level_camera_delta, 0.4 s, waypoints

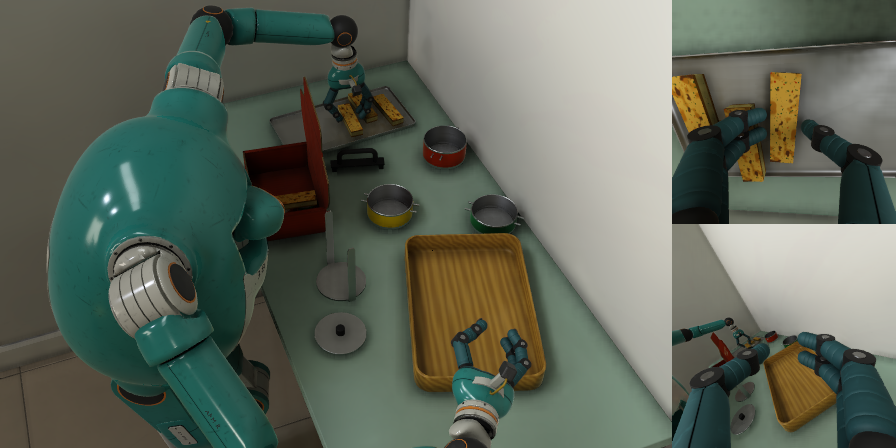R 215 1063 801, 29 7 96, 89 36 -29, 30, tips 0 -24 145, 12 23 147, -12 23 147. L 2 1338 1693, 6 100 -2, -95 5 -29, 37, tips 0 27 145, 12 -27 147, -12 -27 146. Base. Camera 2151, -2 71 70, 100 2 0

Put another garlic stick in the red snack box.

R500500500500500500501t500500500i500500500m500500500 L489501496500500500501t500501500i500500500m500500500 B500500500
